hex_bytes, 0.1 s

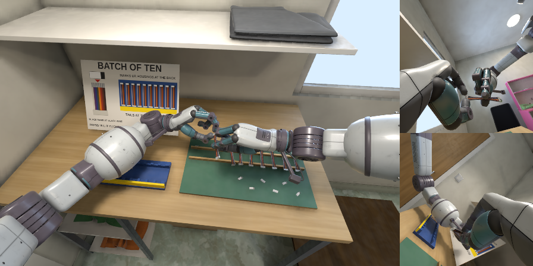R 58 459 394, -70 64 33, -68 -73 -3, 0, tips 22 46 153, 25 65 155, 9 54 93. L 54 457 443, 88 31 -37, -36 93 -8, 2, tips 24 -42 133, 27 -73 136, 9 -55 83. Base. Head 0 46. Camera 631, 0 72 70, 100 0 0

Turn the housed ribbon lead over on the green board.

800800800800800800FFF8008008008027D67F4800800800800800800800800800FFF7FF80D80D8057F180C800800800800800800800800
